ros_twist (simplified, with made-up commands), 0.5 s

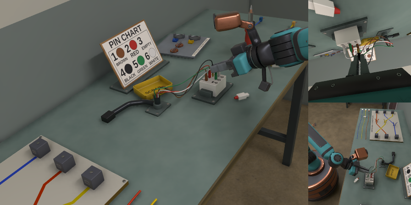R 689 -304 103, 89 -2 -46, 4 100 3, 6. Camera 317 500 589, 50 -66 -56, -83 -55 -10

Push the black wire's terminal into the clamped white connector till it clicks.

twist: {linear: {x: 0.001, y: 0.001, z: -0.011}, angular: {x: 0.00, y: -0.04, z: -0.02}}
gripper: {position: 0.000}
